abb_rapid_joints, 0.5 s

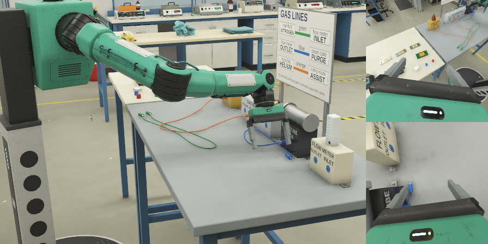R joints 45 68 -53 81 -129 93 117, 539 -661 59, -12 -43 -90, -96 28 -1, 109. L joints -21 61 60 115 111 -88 133, 417 515 364, 57 -57 -59, -79 -58 -20, 110. Torso joints 735. Base. Camera -436 -1774 602, 48 83 -30, 86 -51 -3
T_ROB_R: MoveAbsJ [44.9,67.5,-53.4,81.3,-128.6,93.1,116.9], vmax, fine, tool0;
T_ROB_R: g_MoveTo 109.1;
T_ROB_L: MoveAbsJ [-21.2,61.1,59.8,114.6,110.9,-88.2,133.0], vmax, fine, tool0;
T_ROB_L: g_MoveTo 110.0;
Set_torso [735.3];
Set_base [0.0,0.0,0.0];

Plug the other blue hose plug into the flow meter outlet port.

T_ROB_R: MoveAbsJ [45.2,65.0,-54.1,77.5,-130.7,91.4,115.7], vmax, fine, tool0;
Set_base [0.2,0.0,0.0];
